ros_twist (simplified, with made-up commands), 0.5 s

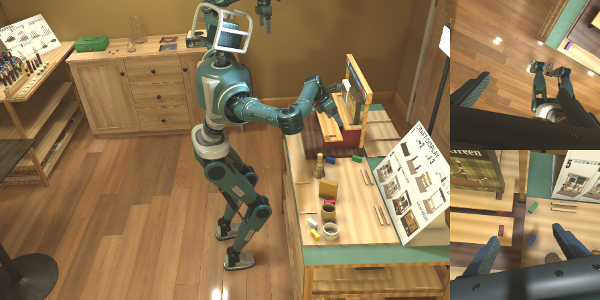R 453 -291 1049, 48 -11 -87, 4 -99 15, 87. L 332 334 1273, 0 0 -100, 0 -100 0, 110. Base. Camera -252 -1645 2014, 12 80 -59, 97 -21 -9

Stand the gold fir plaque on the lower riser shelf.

right_twist: {linear: {x: -0.132, y: -0.237, z: -0.017}, angular: {x: -0.13, y: 0.53, z: 0.68}}
right_gripper: {position: 0.087}
left_twist: {linear: {x: 0.000, y: 0.000, z: 0.000}, angular: {x: 0.00, y: 0.00, z: 0.00}}
left_gripper: {position: 0.110}
cmd_vel: {linear: {x: 0.000, y: 0.000}, angular: {z: 0.000}}
